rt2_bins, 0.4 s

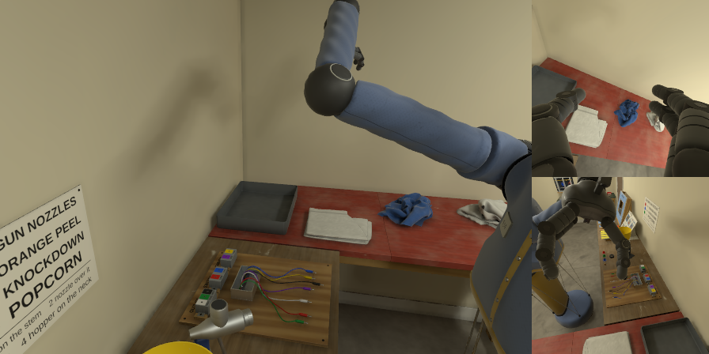R 586 -750 728, -9 -80 -59, -90 -19 39, 110, tips 0 -70 177, 15 62 178, -15 62 178. Base. Camera 511 790 842, 23 -91 -36, -97 -25 1

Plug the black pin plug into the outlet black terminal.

0 179 117 122 68 149 147 121 128 136 128 128 117 124 128 117 124 128 128 128
